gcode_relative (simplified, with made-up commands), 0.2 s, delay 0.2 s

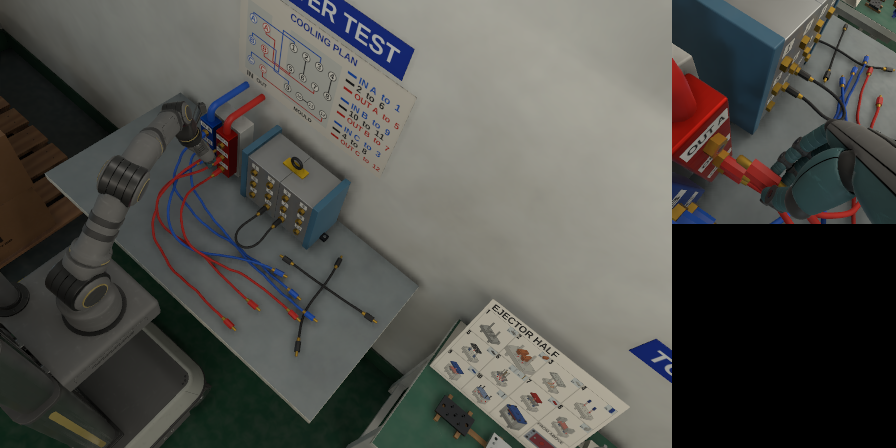R 565 137 182, 30 38 -88, -3 -91 -40, 10, tips 13 28 105, 17 52 105, 3 49 106. Base. Camera -60 -570 1392, 50 19 -84, 61 -77 19

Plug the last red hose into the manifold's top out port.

G91 G1 X0.0 Y0.3 Z0.1 A0.0 B0.0 C0.0 S0.0
M100 (thumb) 0.0 -2.8 1.5
M100 (index) 0.1 1.9 0.9
M100 (middle) 0.0 2.1 0.6
